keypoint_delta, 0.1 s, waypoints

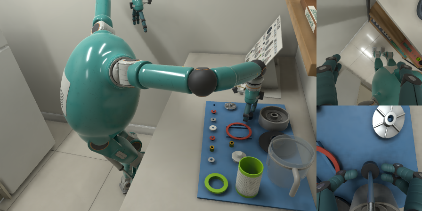R 332 747 868, -1 100 0, 50 1 87, 47, tips 0 -33 130, 12 32 130, -12 32 130. L -147 489 1407, 0 100 0, 40 0 -92, 126, tips 0 75 145, 12 -74 147, -12 -74 147. Base. Camera 767, -6 60 80, 100 9 0

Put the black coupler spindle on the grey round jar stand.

R499500501506499506496499491t500504500i500496500m500495500 B500500500
